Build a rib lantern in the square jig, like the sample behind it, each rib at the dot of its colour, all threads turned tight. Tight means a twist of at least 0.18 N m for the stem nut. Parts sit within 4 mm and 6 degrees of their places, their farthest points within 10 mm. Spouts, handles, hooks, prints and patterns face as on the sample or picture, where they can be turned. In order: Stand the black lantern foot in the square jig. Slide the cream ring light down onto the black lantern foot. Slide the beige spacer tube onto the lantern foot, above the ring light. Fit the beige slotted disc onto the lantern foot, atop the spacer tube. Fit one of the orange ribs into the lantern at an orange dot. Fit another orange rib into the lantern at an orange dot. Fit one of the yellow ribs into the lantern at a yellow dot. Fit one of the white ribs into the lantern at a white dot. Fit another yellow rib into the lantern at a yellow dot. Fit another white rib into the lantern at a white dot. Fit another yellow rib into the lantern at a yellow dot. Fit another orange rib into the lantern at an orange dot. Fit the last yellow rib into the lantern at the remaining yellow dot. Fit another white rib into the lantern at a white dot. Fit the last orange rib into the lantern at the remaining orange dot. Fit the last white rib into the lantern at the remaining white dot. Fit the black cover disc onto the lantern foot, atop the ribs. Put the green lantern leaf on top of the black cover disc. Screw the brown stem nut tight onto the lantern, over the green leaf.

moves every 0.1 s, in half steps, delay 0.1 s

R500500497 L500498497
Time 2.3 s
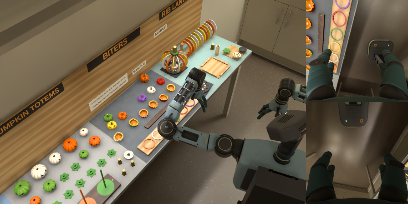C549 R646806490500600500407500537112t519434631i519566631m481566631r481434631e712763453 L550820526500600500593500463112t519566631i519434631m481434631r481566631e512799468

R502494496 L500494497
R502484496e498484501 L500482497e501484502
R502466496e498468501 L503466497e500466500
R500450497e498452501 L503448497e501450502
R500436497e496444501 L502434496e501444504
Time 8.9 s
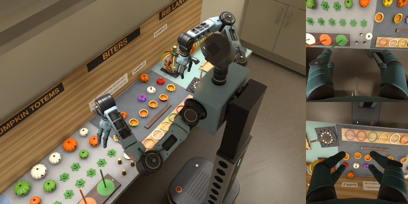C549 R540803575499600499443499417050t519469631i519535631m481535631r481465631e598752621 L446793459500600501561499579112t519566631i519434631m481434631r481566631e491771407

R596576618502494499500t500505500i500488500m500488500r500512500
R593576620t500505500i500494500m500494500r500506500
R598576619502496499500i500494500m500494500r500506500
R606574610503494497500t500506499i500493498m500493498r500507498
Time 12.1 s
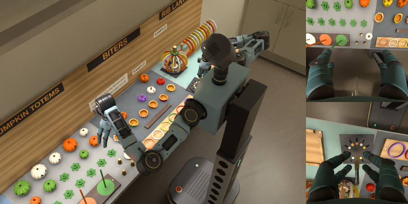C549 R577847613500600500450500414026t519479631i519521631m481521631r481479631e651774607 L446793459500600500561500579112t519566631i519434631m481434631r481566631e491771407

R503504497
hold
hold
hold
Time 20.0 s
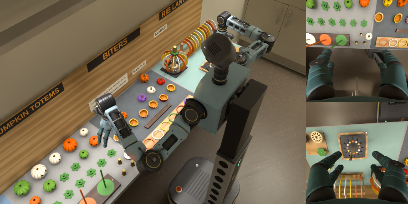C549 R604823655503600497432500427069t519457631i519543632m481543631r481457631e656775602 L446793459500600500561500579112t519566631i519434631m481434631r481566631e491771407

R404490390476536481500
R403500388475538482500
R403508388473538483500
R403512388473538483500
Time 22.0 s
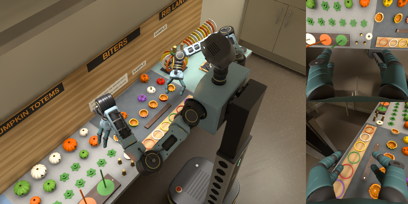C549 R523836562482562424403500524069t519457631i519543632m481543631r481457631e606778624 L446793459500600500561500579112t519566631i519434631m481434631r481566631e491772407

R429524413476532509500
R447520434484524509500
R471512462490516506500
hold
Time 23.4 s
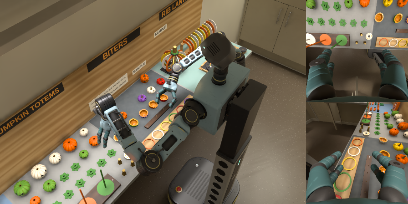C549 R510840547464550421409500542069t519457631i519543632m481543631r481457631e595786622 L446793459500600500561500579112t519566631i519434631m481434631r481566631e491772407

hold
B500505500
B500514499
B501524499
B501534498
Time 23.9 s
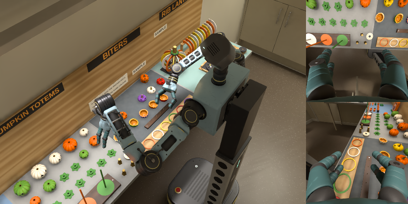C549 R509840546463549421409500542069t519457631i519543632m481543631r481457631e594786620 L444793458500600500561500579112t519566631i519434631m481434631r481566631e490772405

B501543498
B501551498
B501556498
B501560497
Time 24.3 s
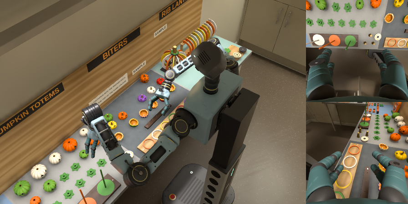C549 R497840531463550422410500543069t519457631i519543632m481543631r481457631e584786607 L432793443500600500562500579112t519566631i519434631m481434631r481566631e479772393

B502562497
B502564497
B502563497
B501560497
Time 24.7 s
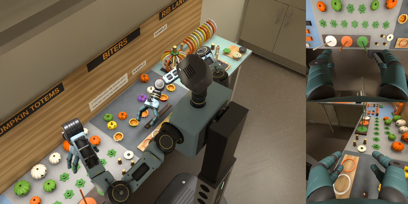C549 R481840512462550422410500543069t519457631i519543632m481543631r481457631e569786587 L415793425500600500562500578112t519566631i519434631m481434631r481566631e462772374

B501555497
B501550497
B501543498
B501534499
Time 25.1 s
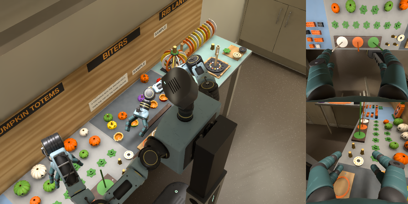C549 R467840495462550422410500544069t519457631i519543632m481543631r481457631e555786569 L400793408500600501563500578112t519566631i519434631m481434631r481566631e446772357

B501524499
B501514499
hold
hold
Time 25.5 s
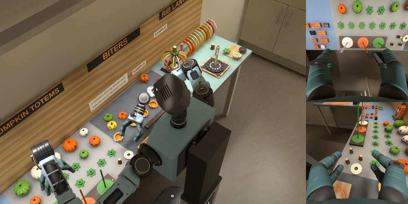C549 R461840488462550422410500544069t519457631i519543632m481543631r481457631e549786561 L394793402500600501563499578112t519566631i519434631m481434631r481566631e438772349

hold
hold
hold
hold
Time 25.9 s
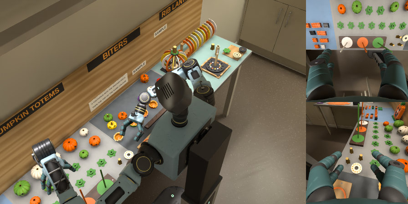C549 R462840489462550422410500544069t519457631i519543632m481543631r481457631e548786561 L395793403500600500563500578112t519566631i519434631m481434631r481566631e438772349

hold
hold
R500518494
R498540486500498500500
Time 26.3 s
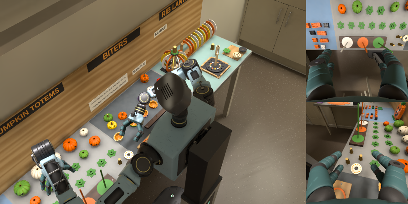C549 R461840489462550422410500544069t519457631i519543632m481543631r481457631e548786561 L394793402500600500563500578112t519566631i519434631m481434631r481566631e438772349

R493568477500496500500
R492582472
R494578474501496502500
R498562479
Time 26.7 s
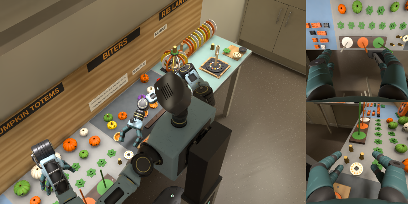C549 R460851485463550421410500543069t519457631i519543632m481543631r481457631e544792559 L394793402500600500563500578112t519566631i519434631m481434631r481566631e438772349

R500536487
hold
R502504499
hold
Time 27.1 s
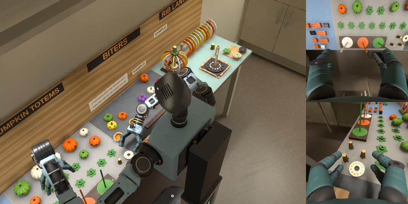C549 R459858483464550421409500542069t519457631i519543632m481543631r481457631e542798556 L394793402500600500563500578112t519566631i519434631m481434631r481566631e438772349

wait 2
R502516496500502500500e495504497
R501534492500506500500e492516491
R500550487e490528485
R498554486500506500500e489534481
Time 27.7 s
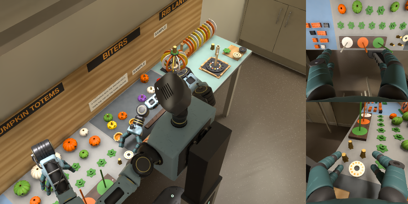C549 R459860482463550422410500543069t519457631i519543632m481543631r481457631e541799556 L394793402500600500563500578112t519566631i519434631m481434631r481566631e438772349

R497550487
R497542487
R498528491500500500500
hold
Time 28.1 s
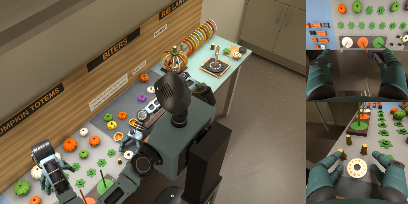C549 R458869480461550423411500545069t519457631i519543632m481543631r481457631e540804552 L394793402500600500563500578112t519566631i519434631m481434631r481566631e438772349

hold
hold
hold
Rm500484500r500515500
Rm500489502r500510502
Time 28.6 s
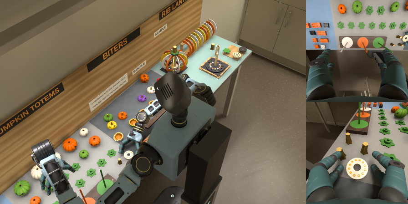C549 R458871479461550422411500545069t519457631i519543632m481543631r481457631e539805551 L394793402500600500563500578112t519566631i519434631m481434631r481566631e438772349

Rm500483499r500517499
Rm500483497r500517497
R503500500m500483497r500517497
Rm500483497r500517497
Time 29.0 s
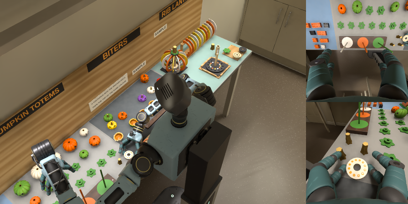C549 R458871479461550422411500545069t519457631i519543632m481531632r481468632e539805552 L394793402500600500563500578112t519566631i519434631m481434631r481566631e438772349

hold
hold
hold
R505476503500502500500
R508448509500504500500
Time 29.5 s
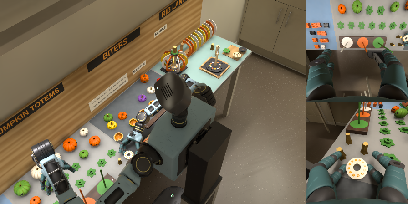C549 R458871479461550423411500545069t519457631i519543632m481531632r481468632e539805551 L394793402500600500563500578112t519566631i519434631m481434631r481566631e438772349

R517408523500512500500
R527380535500518500500e547408549
R536360548500526500500e567386551
R539352553498528501500e579382541
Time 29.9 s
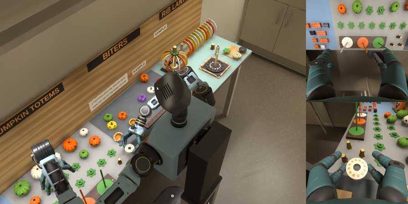C549 R460856484456551426414500551069t519457631i519543632m481531632r481468632e543796557 L394793402500600500563500578112t519566631i519434631m481434631r481566631e438772349

R542350556498530501500
R542352556498530501500
R542354556497530500500
R539362553497530500500
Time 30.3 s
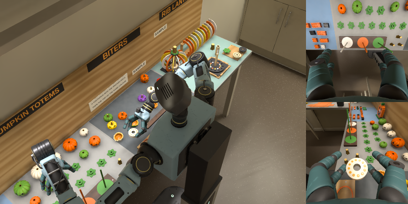C549 R467831494443550435425499566069t519457631i519543632m481531632r481468632e558776563 L394793402500600500563500578112t519566631i519434631m481434631r481566631e439772349

R535384544497524500500
R526412533500518500500
R515448521500510500500
R506474510
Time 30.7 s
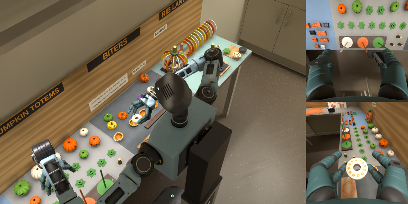C549 R472813501435550443435500576069t519457631i519543632m481531632r481468632e576767560 L395793402500600500563500578112t519566631i519434631m481434631r481566631e438772349

hold
hold
hold
R504500499
Re497492500
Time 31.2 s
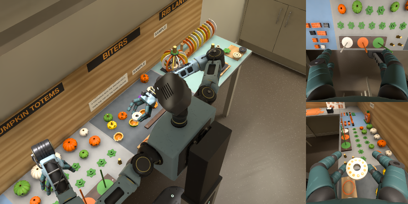C549 R472811502434550444435500576069t519457631i519543632m481531632r481468632e578767559 L394793402500600500563500578112t519566631i519434631m481434631r481566631e438772349

hold
hold
hold
hold
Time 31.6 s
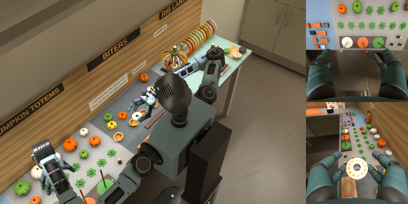C549 R472811502434550444435500576069t519457631i519543632m481531632r481468632e578766559 L394793402500600500563500578112t519566631i519434631m481434631r481566631e438772349

hold
B500497500
B500492500
B500486500
B500481500
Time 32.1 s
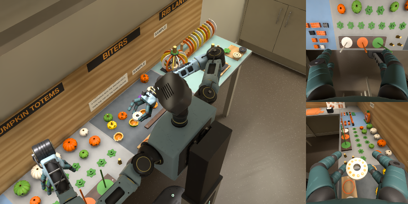C549 R473811503434550444435500576069t519457631i519543632m481531632r481468632e579766560 L395793403500600501563499578112t519566631i519434631m481434631r481566631e439772350

B500475500
B500469500
B500464499
B499459499
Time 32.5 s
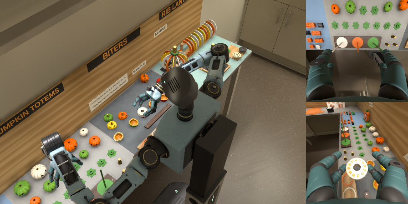C549 R480811512434550444435500576069t519457631i519543632m481531632r481468632e585766568 L402793412500600500563500577112t519566631i519434631m481434631r481566631e445771358

B499454499
B500449500
B500445500
B500441499
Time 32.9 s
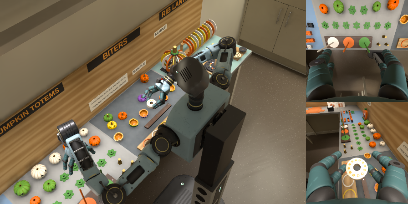C549 R493811527434550444436500576069t519457631i519543632m481531632r481468632e597766582 L415793427500600500563500577112t519566631i519434631m481434631r481566631e457772372

B499438499
B499434499
B499431500
B500429499
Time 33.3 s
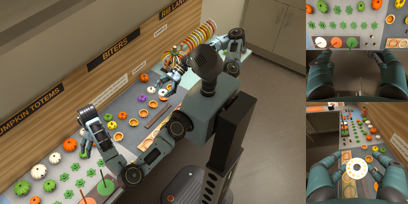C549 R509811547434550444436500577069t519457631i519543632m481531632r481468632e614766601 L431793448500600500564500577112t519566631i519434631m481434631r481566631e473772392

B500427499
B500425499
B499424499
B499423499
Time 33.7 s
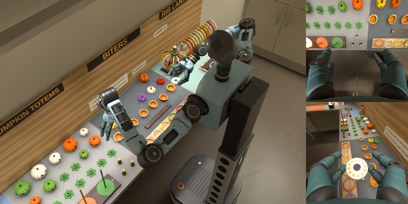C549 R529811571434550444436500577069t519457631i519543632m481531632r481468632e633766624 L451793472500600500564500577112t519566631i519434631m481434631r481566631e492772415

B499423499
B500423499
B500423499
B500424499
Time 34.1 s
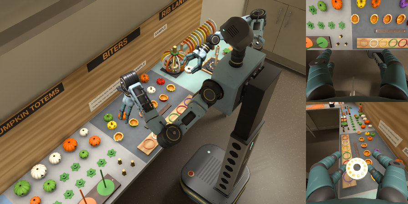C549 R550811595433550445436500577069t519457631i519543632m481531632r481468632e654766648 L472793496500600500564500577112t519566631i519434631m481434631r481566631e512772440

B499426500
B499428499
B499430499
B500432499
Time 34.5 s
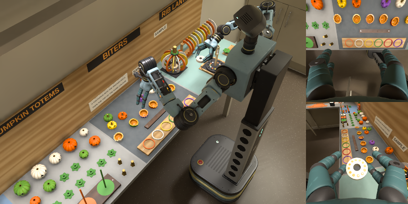C549 R570811619433550445436500577069t519457631i519543632m481531632r481468632e674766672 L491793520500600500564500577112t519566631i519434631m481434631r481566631e532772463

B500436500
B500439500
B500443499
B500447499
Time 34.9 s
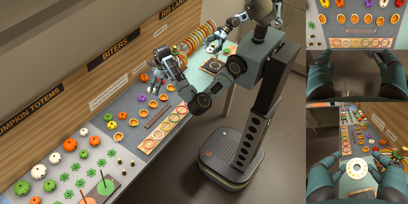C549 R587811639433550445436500577069t519457631i519543632m481531632r481468632e692766692 L508793540500600500564500577112t519566631i519434631m481434631r481566631e549772484

B499452499
B499456500
B500461500
B500467500
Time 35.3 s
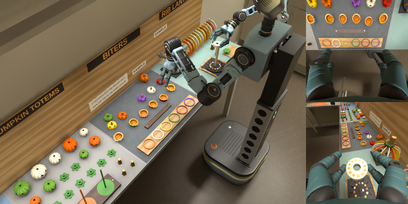C549 R600811654433550445436500577069t519457631i519543632m481531632r481468632e705766708 L521793555500600500564500577112t519566631i519434631m481434631r481566631e562772500

B500472499
B500478499
B500483500
B500489500
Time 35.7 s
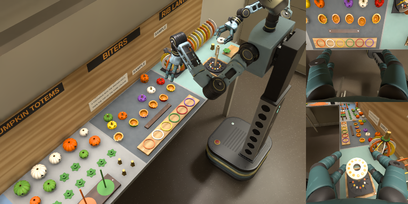C549 R607811662433550445437500577069t519457631i519543632m481531632r481468632e713766717 L528793564500600500564500576112t519566631i519434631m481434631r481566631e570772509

hold
hold
hold
hold
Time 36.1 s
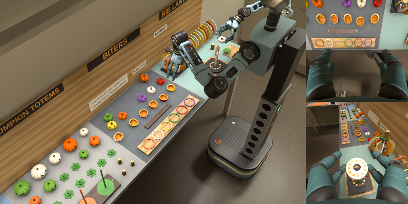C549 R608811664433550445437500577069t519457631i519543632m481531632r481468632e715766719 L529793565500600500564500576112t519566631i519434631m481434631r481566631e572772511

hold
hold
R497518500500498500500
R489540499500494500500
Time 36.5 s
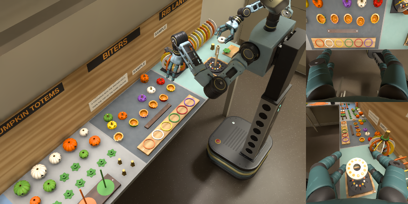C549 R608811664433550445437500577069t519457631i519543632m481531632r481468632e715766719 L529793565500600500564500576112t519566631i519434631m481434631r481566631e572772511

R480562498500492500500
R479568500500492500500
R486562499500494500500
R494548500
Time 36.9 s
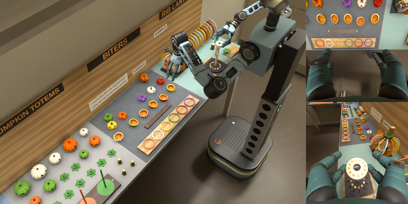C549 R604821663436550442433500574069t519457631i519543632m481531632r481468632e709768721 L528793565500600500564500576112t519566631i519434631m481434631r481566631e572772511

R502528499
R503512500
hold
hold
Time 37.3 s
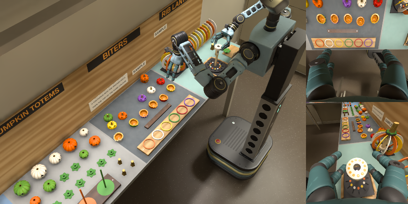C549 R604826663436550441433500574069t519457631i519543632m481531632r481468632e706771722 L529793565500600500564500576112t519566631i519434631m481434631r481566631e572772511

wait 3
R504500499
R504506502
R505510503
R505512503
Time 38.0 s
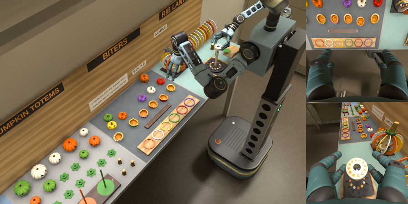C549 R604826663436550442433500574069t519457631i519543632m481531632r481468632e706771722 L529793565500600500564500576112t519566631i519434631m481434631r481566631e572772511

R504512502
R503512500
R503514500
R504514499
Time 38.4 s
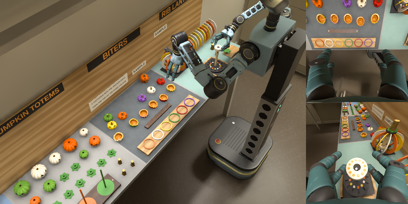C549 R604828664436550442433500574069t519457631i519543632m481531632r481468632e706772722 L529793565500600500564500576112t519566631i519434631m481434631r481566631e572772511

R504514499
R502514499
R502514499
R503514500
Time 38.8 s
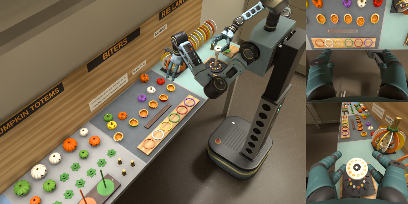C549 R605831664436550442433500574069t519457631i519543632m481531632r481468632e706774722 L529793565500600500564500576112t519566631i519434631m481434631r481566631e572772511

R503512500
R503512500
R503512500
R503514500
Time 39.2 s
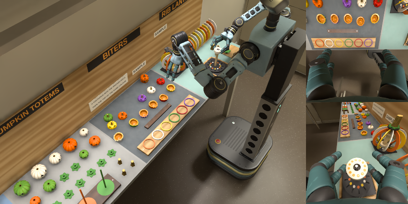C549 R604833664436550442433500574069t519457631i519543632m481531632r481468632e705775722 L529793565500600500564500576112t519566631i519434631m481434631r481566631e572772511

R503514500
R503514500
R503514500
R503514500
